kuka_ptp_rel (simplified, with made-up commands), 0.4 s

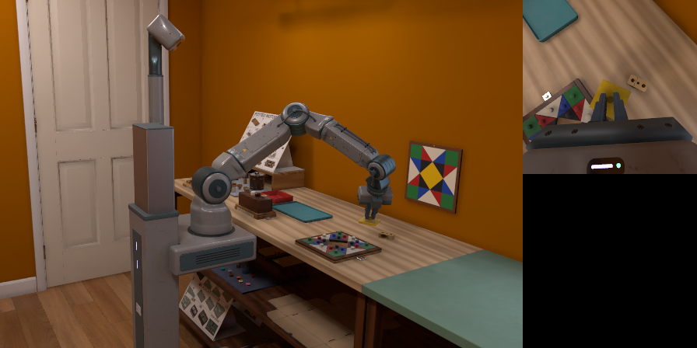R joints 5 52 -56 90 68 84 44, 552 -268 98, 25 41 -88, 85 -52 0, 12. Torso joints 473. Base. Camera -696 -1499 604, 53 82 -21, 85 -53 2

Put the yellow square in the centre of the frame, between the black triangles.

PTP_REL {A1 1.46, A2 -4.17, A3 -1.64, A4 11.49, A5 -7.87, A6 0.03, A7 -19.66}
GRIP(0.4)
